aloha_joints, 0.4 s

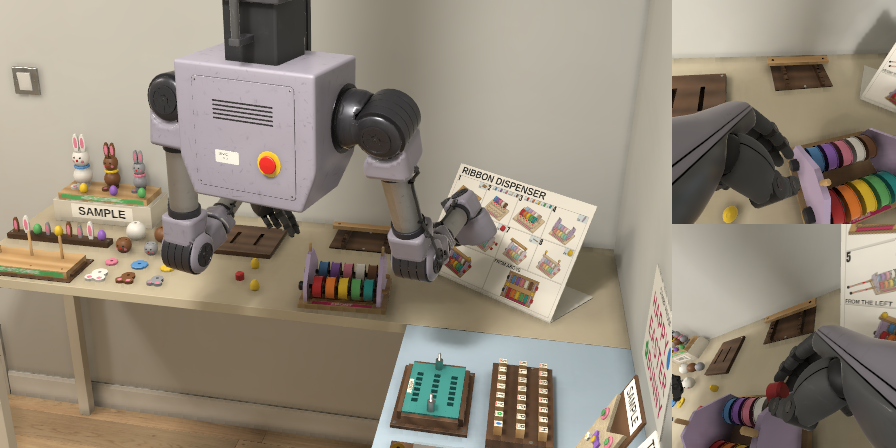R joints 18 3 78 63 -79 11, 514 -80 938, -37 84 -40, 92 29 -26, 16, tips 15 32 124, 22 63 125, 5 62 125, -12 43 56, -28 40 51. L joints -4 2 120 22 -88 40, 420 184 960, -13 -64 -76, -88 -27 39, 20, tips 15 -29 124, 22 -65 126, 5 -64 125, -11 -40 66, -27 -38 59. Torso joints 577. Base. Camera -1328 -777 1849, 83 40 -40, 43 -90 0
[-0.076, 0.041, 2.087, 0.391, -1.538, 0.706, 0.21, 0.015, -0.029, 0.124, 0.022, -0.065, 0.126, 0.005, -0.064, 0.125, -0.011, -0.040, 0.066, -0.027, -0.038, 0.059, 0.306, 0.058, 1.369, 1.093, -1.373, 0.198, 0.16, 0.015, 0.032, 0.124, 0.022, 0.063, 0.125, 0.005, 0.062, 0.125, -0.012, 0.043, 0.056, -0.028, 0.040, 0.051, 0.577, 0.000, 0.000, 0.000]

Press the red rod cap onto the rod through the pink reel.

[-0.198, 0.009, 1.874, 0.369, -1.063, 0.475, 0.21, 0.015, -0.029, 0.124, 0.022, -0.065, 0.126, 0.005, -0.063, 0.125, -0.012, -0.041, 0.065, -0.027, -0.037, 0.059, 0.358, 0.099, 0.974, 1.370, -1.172, -0.292, 0.00, 0.019, 0.062, 0.111, 0.021, 0.047, 0.119, 0.005, 0.048, 0.119, -0.012, 0.043, 0.056, -0.028, 0.041, 0.051, 0.578, 0.000, 0.000, 0.000]
